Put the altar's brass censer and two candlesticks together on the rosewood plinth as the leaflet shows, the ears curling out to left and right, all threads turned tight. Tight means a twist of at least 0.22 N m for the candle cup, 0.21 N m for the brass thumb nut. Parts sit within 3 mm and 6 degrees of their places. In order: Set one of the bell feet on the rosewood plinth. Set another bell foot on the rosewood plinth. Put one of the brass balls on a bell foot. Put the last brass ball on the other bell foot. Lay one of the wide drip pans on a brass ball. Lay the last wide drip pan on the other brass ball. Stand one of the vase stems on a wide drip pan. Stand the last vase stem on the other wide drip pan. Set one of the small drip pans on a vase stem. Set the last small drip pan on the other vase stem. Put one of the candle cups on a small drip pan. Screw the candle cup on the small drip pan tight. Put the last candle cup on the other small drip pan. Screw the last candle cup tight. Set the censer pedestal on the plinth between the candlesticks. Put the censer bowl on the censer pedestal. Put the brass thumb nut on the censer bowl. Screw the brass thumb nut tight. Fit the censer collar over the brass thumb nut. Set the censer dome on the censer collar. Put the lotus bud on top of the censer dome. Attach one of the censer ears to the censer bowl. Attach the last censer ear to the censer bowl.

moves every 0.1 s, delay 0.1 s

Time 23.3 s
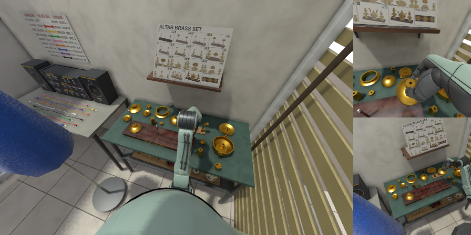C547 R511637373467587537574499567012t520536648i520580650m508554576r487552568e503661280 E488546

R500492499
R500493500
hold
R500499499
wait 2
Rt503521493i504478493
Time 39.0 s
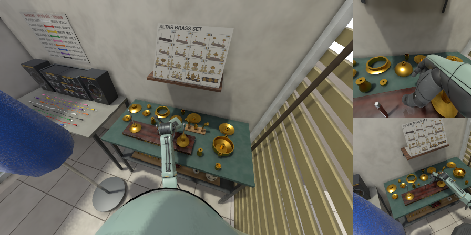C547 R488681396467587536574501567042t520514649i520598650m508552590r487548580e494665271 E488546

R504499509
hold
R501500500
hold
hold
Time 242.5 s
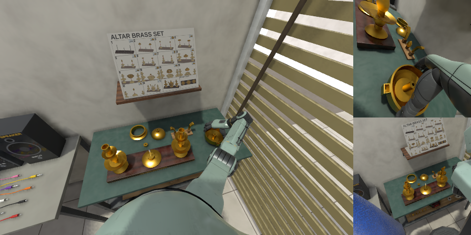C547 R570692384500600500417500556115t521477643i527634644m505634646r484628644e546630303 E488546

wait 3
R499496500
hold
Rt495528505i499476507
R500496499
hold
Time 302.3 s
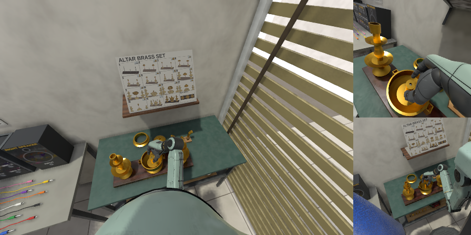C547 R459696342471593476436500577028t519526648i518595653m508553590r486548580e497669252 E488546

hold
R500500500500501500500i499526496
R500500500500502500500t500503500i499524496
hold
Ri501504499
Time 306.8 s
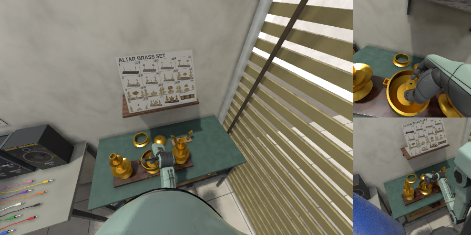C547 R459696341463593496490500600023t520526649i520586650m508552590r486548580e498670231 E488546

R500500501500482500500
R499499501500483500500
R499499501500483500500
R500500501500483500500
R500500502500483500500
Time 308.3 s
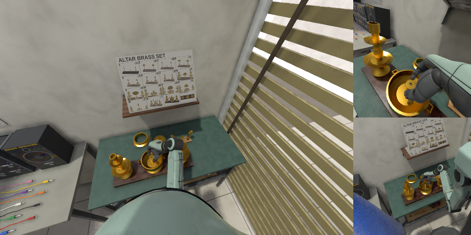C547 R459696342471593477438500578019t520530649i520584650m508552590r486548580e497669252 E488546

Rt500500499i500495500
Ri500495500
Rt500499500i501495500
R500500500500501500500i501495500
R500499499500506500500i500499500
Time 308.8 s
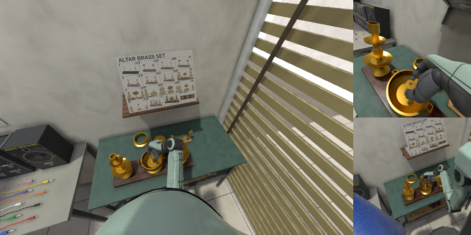C547 R459696342471593477438499578015t519530649i521577650m508552590r486548580e497669252 E488546

R501500498500512500500t501512497i501488496m500500498r500500498
R501500498500515500500t503525492i504477491m500499496r500500496
R501499498500516500500t504533488i506468486
R501499499500517500500t505531489m500500496r500500496
R501499499500518500500t506531489i505467486m500500496r500500497
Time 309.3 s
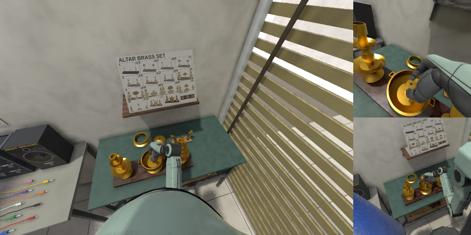C547 R459696341466593484459500591011t516534648i521575650m508552586r486549576e497670244 E488546

R502499499500518500500t509531490i506468487m500500496r500500497
R502500499501518500500t511531490m500500496r500501497
R502500499501518500500
R503500499501518500500t515531490m500500496r500501497
R503501499500518500500
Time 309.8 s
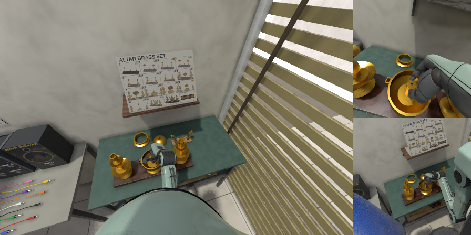C547 R459696341462593496490500599010t510534647i521576650m508552580r486550572e498670233 E488546

R503501499500517500500t518531490m500501497r500501497
R503501499501511500500
hold
R504501500500503499500t520531490m500501499r500501499
hold
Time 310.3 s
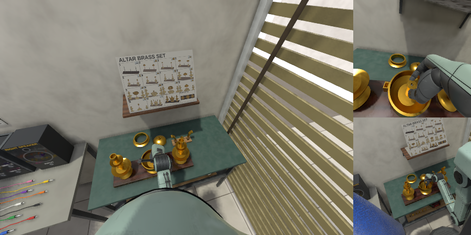C547 R458696341462592503507500600011t510534647i521576650m508553577r486551568e499669228 E488546

hold
R501500500500500500500t521531489i505468486
hold
Rt521531489
Rt520531489i502467485
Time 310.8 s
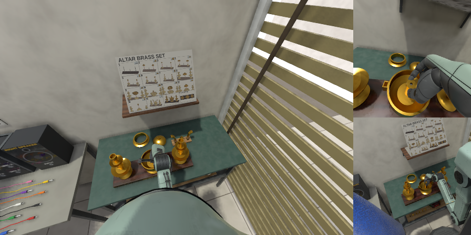C547 R458696341463593502506501600011t513535647i526576651m508554576r486551568e498669229 E488546

hold
hold
Rt507529490i506470487
Rt490516494i506471487
Rt494503500i505475489
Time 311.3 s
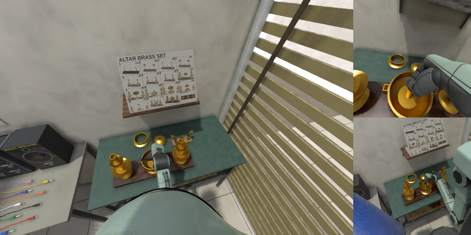C547 R458696342462593503507500600000t534560639i522567648m508554576r486551568e500669228 E488546

R506499493500503500500t492492504i502488495m500500502r500499503
R507500493500504500500t489476508i499507501m500499505r500497508
Rt488469508i497518502m500499512r500499509
R507501494499501499500t487466508i497519502r500499507
Rt485464507i498514501r500499505
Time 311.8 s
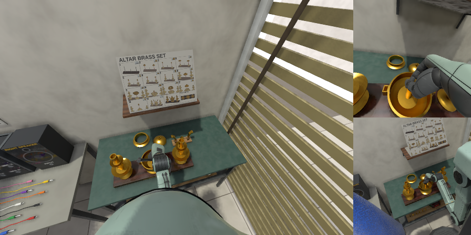C547 R458695342461592506511499599000t534551643i520579650m508552585r486549576e500669228 E488546

Rt483463506i499504500m500500503r500499503
Rt483473502i500499500
Rt496499500
Rt501511500
Rt504513500
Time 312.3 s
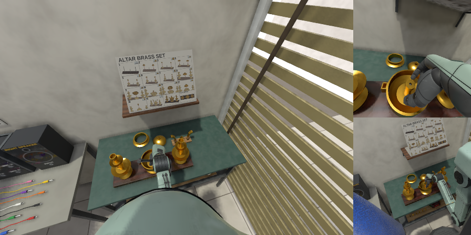C547 R459696341462593505512500599037t515514649i519587650m508552589r486548580e499669227 E488546

Rt503507500
Rt502503500
R501498500
R504491500500499500500
R508483500500498499500
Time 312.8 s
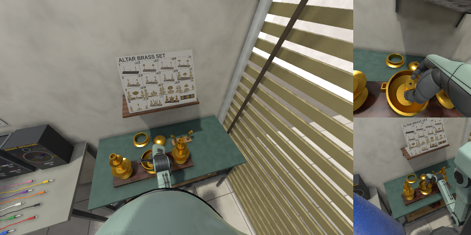C547 R460695341463593504511500599024t519526649i519586650m508552589r486548580e499669228 E488546

R511475502500498498500
R508472508500498497500
R496475522499495496500
R483485535499492494500
R473500541499491493500
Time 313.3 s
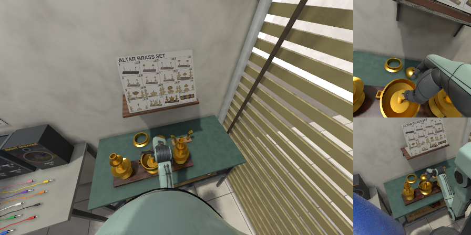C547 R461682348467594502504499600024t519526649i519586650m508552589r486548580e497670239 E488546

R468512541500492493500
R467520538501494494500
R468526535501496494500
R469530533501497494500
R470532533502499495500
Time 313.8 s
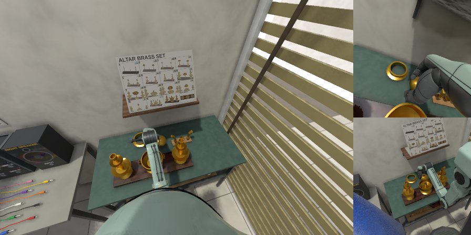C547 R445692369480598497492501600024t519527649i519586650m508552589r486548580e489667262 E488546

R471532534502501495500
R471530534502502494500
R473525532502504494500
R475521530502506495500
R477516529502508495500
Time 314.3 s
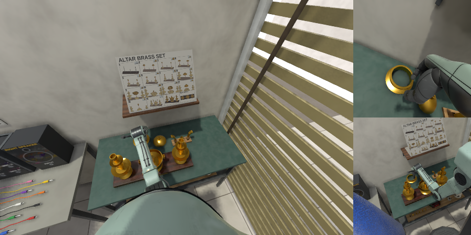C547 R430708387491600499495501600023t519527649i519586650m508552589r486548580e479660279 E488546

R479511528501509494500
R484506523501507495500
R491503514501504496500
R496502505501502498500
R499501501
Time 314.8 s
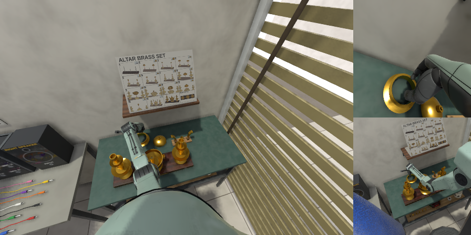C547 R421712399500600499507501600023t519527649i519586650m508552589r486548580e467648293 E488546

hold
hold
hold
hold
hold
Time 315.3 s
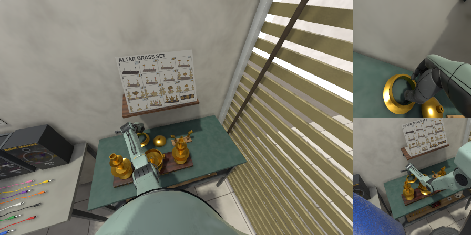C547 R421712399500600500507500600023t519527649i519586650m508552589r486548580e466648294 E488546

hold
Rt500492501i500511499m499501505r500500501
Rt500469500i500533495m498515526r499501515
Rt499447490i500555484m496554545r497529546
Rt499445481i503553479m497586534r496582550
Rt498461480i506531485m499587509r498601525
Rt499480484i504513492r501570499
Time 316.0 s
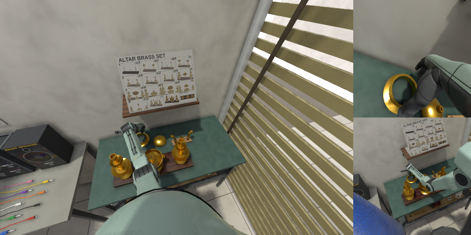C547 R421712399500600500507500600115t519477642i520639637m505601636r484577628e466648294 E488546

Rt501492492i505507495m501522492r501534487
Rt502497496r500513493
R500502500t501501500i502498502m500498502r500504500
R501509501t500505503i501494505m500495505r500497504
R501517501i500494505m500495505r500495505
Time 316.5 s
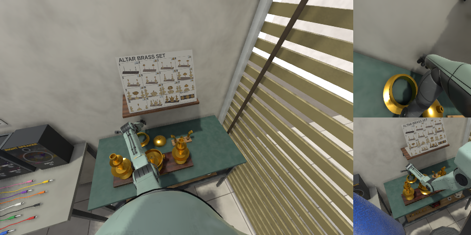C547 R421713399500600500507500600115t519457627i527654627m505655628r484655624e466648294 E488546

R501521501500501499500t500505504i500495505m500495505r500495505
R500521501t500504506i500496504m500495505r500495505
R500518500t500504505i500495504m500494504r500494505
R500514499t500505504i500494504m500494504r500494505
R500509500t500504502i500495504m500494504r500494504
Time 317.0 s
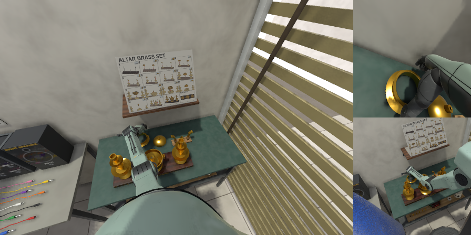C547 R422723399501600500508500600115t519464634i527645636m505646636r484646632e464646296 E488546

R500505500t500503502i500496504m500496504r500494504
Rt500502501i500496503m500496503r500494504
R500501500t500501501i500495504m500496504
Rt500502501i500494504m500495504r500496503
Rt500505503i500495504m500495504r500495503
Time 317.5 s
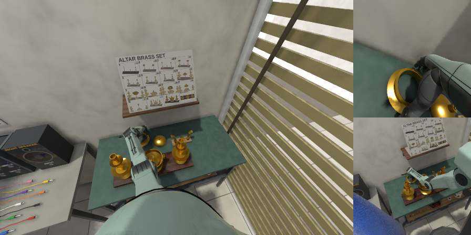C547 R421726399501600500508500600115t519470637i527638641m505639642r484637639e464645297 E488546

Rt500505503i500493504m500494504r500495503
Rt500505503i500493504m500494503r500495503
Rt500505503i500493504m500494503r500496503
Rt500504503i500493503m500494503r500496503
Rt500505503i500493502m500495502r500495502
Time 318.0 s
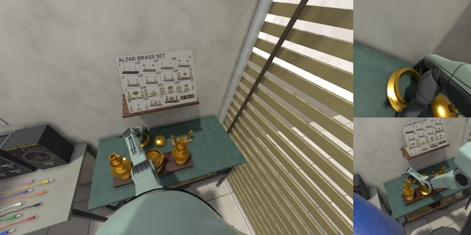C547 R421726399501600500508500600115t519476641i527629647m505631647r484631643e464645297 E488546

Rt501506503i500499500m500495501r500494501
Rt501507503m500495500r500494500
Rt500506503m500495500r500495500
Rt500505502m500494500r500494500
Rt500500499m500494500r500494500
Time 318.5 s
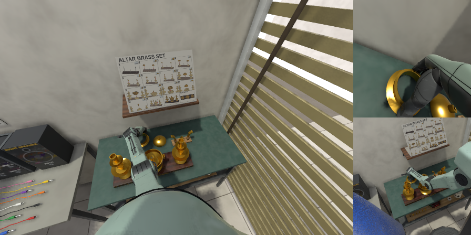C547 R421726400501600500508500600115t520484646i527622650m505622649r484622645e464645297 E488546

Rt500499499m500494500r500494500
Rm500499500r500494500
Rt500514504i500495502m500497501r500499500
Rt500528506i500487503m500493501
Rt500538505i500481504m500489500
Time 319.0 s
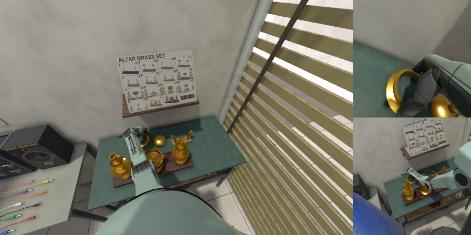C547 R421726399501600500508500600115t520484646i527621650m505617650r484613645e464645297 E488546

Rm500488500
Rt501539505i499476502m500483499r500498500
Rr500496500
Ri499477502
Ri499481501
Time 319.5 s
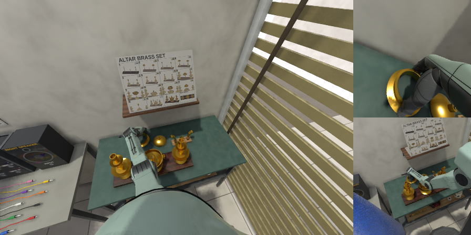C547 R421726399501600499508501600111t520486647i527617651m505616650r484613645e464645297 E488546

hold
hold
R500495499
R501488497502499500500
R501480491502498501500t499540505i499482502m501484500r500494501
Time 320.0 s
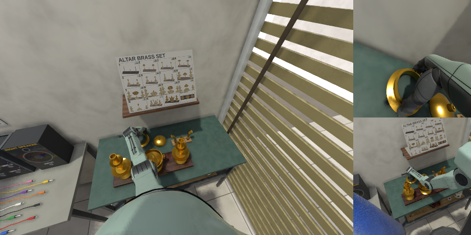C547 R422725398501600499508501600110t521487647i527616650m505616649r484612645e464645297 E488546

R501474484501498501500
R502470478500497500500
R503468476500496499500
R504467475500496500500
R505464472499497500500
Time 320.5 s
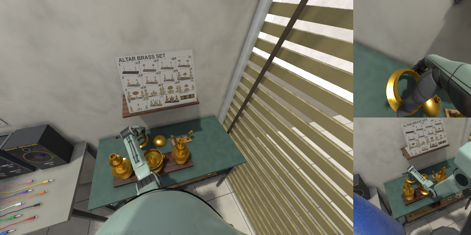C547 R423710388500600501502499600110t521487647i527616650m505616649r484610646e470655285 E488546

R506460471499497500500t498539505r500496500
R508457471499497500500
R511457471
R514458472
R519462472499501499500
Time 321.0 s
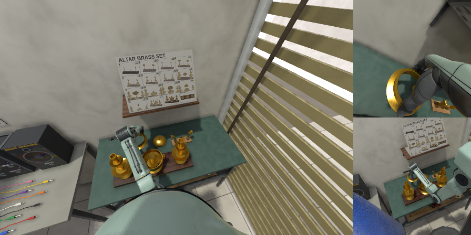C547 R427691374500600501498499600110t520487647i527616650m505616649r483610646e475661274 E488546

R526469471499502499500t497538505r501496500
R531479469499503500500
R536492467499504500500
R537504467499505499500
R534513469499504499500
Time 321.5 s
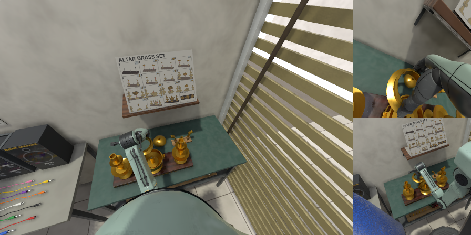C547 R444678355500600501504499600110t519487647i527616650m505616649r484611646e483666262 E488546

R529517472499503499500
R523517477
R515514484499501500500
R508511491
R504506496
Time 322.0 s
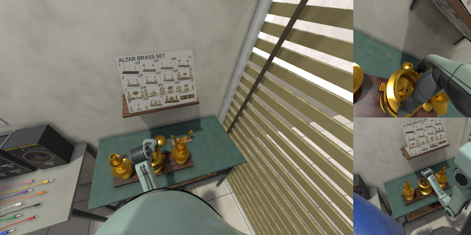C547 R457687342500600500508500600110t519487647i527616650m505616650r484610646e494670245 E488546

hold
hold
R500498500500500499500
hold
hold
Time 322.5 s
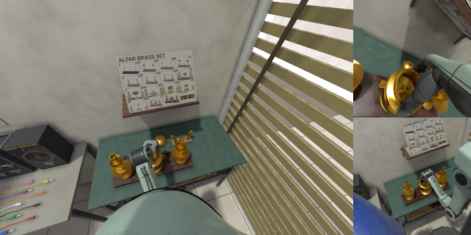C547 R457688342501600500508500600110t519487647i527616650m505616650r484610646e495670243 E488546

R500499500
R499500500498500499500
R499502501497500498500t499537505
R499502501497500498500
R499502500497500498500
R500502500
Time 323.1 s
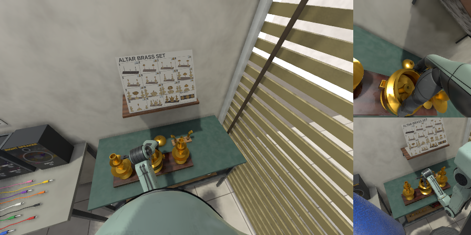C547 R457689342503600497508503600110t519487647i527616650m505616650r484610646e493670245 E488546

R500502500
R500502500
R500503500
R500503500
R500502500
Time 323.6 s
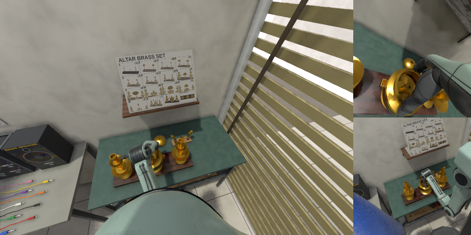C547 R457691342504600495508505600110t519487647i527616650m505616650r484610646e493670245 E488546

hold
hold
Rt499531505i499484502m501486500
R500501499t500512503i500494501m500494500r500498500
Rt500499500i500501500m500501500r500501500
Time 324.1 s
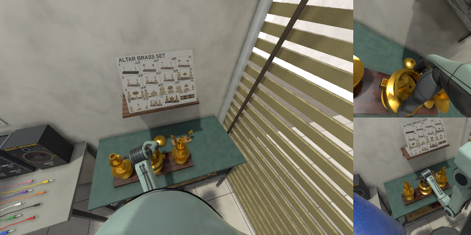C547 R457692342504600495508505600110t519486647i527616650m505616650r484610646e493670245 E488546

hold
Ri500501500m500501500
R500500500t500500499m500501500r500501500
Rt499497498i500502500m500502500r500503500
Rt500494496i500503500m500507500r500508500
Rt500492494i500514495m500513497r500510500
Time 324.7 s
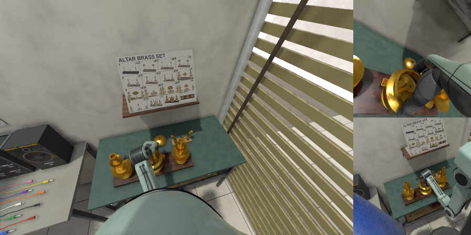C547 R457693342504600495508505600115t519484646i527619650m505618649r484612646e493670245 E488546

Rt500495497i500511496r500514498
Rt500499500r500513496
Rt500502502
Rt501503502
hold
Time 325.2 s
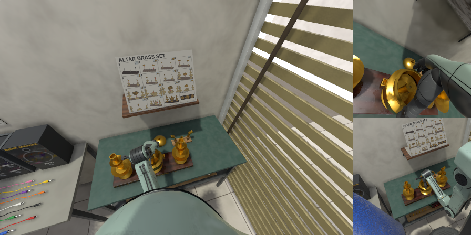C547 R457693342504600495508505600115t519478643i527631646m505631647r483631642e493670245 E488546

R500498500t500502501
R500492500
R500486500
R500484500
R500485500
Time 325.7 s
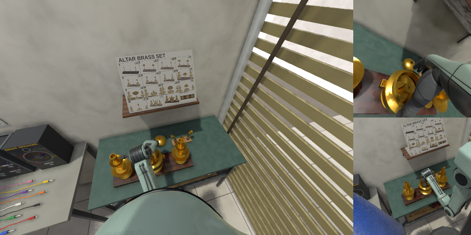C547 R457689342504600495508504600115t519480644i527631646m505631647r483632642e493670246 E488546

R501491500
R500497500
hold
R500500500
hold
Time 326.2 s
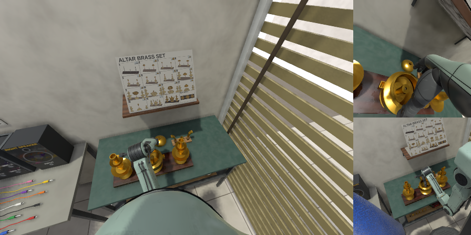C547 R457685342504600495508505600115t519480644i527631646m505631647r483632642e492669248 E488546

Rt500501500i500499500r500498501
Rt500503502i502498502m501499501r500475503
Rt500505503i503496503m502496503r501437488
Rt500507504i503495503m503495503r503422451
Rt500504502r503447440
Rr502480456
Rm500499500
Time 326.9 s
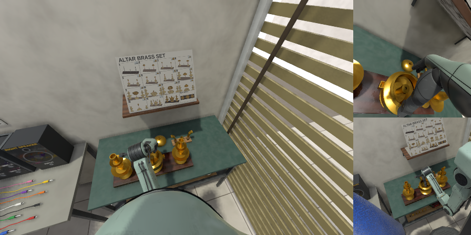C547 R457685342504600495508505600115t519487647i531625649m508627649r486550600e492669248 E488546

Rr500500493
R500499501t500507501i500499500m500498500
R501493505500499500500t500510501i500495500m500495500
R504488511500498501500t500512501i500493500m500491500
R508488525500496501500t500511500i500493498m500489500
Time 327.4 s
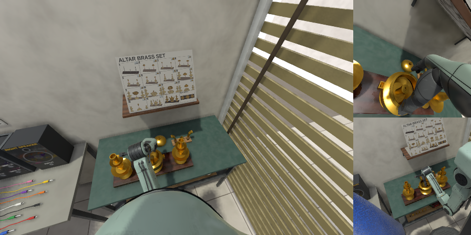C547 R457684343504600495507505600109t519493648i530619651m508624650r486548580e491669250 E488546

R511491537501495501500t500511500i500495498m500489500
R513496546501495501500t500511500i500495499m500490500
R514502549501495501500t500511500i501493500m500490500
R514509550502495501500t500511500i500490500m500489500
R513514548t500511500i500490500m500489500
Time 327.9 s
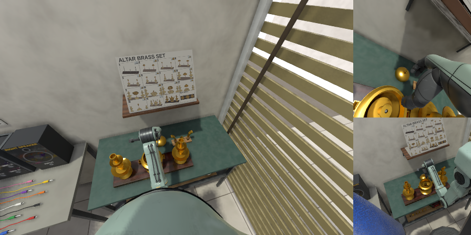C547 R463681363502600496498504600078t519510649i530608650m508607649r486548580e489666265 E488546

R511521545502498501500t500510500i500490500m500489500
R508529543502498501500t500509500i500489500m500489500
R505535539503498501500t500501500i500489500m500490500
R503538533t500501500i500495500m500496500
R500537525502499501500t500502500i500495500m500497500
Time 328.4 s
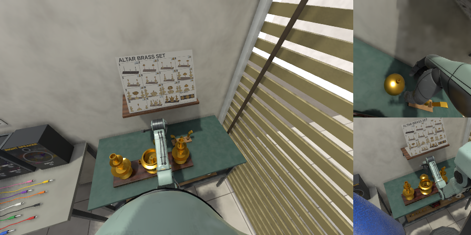C547 R468694388501600497493503600047t519524649i531591650m508590650r486548580e490661279 E488546

R498532519502499501500t501506499m500497499r500500499
R498523511502499500500t500499500i500499500m500499500r501500500
R498514504502499500500t500501500i500499500r501500500
R498507500t500499501r500500501
hold
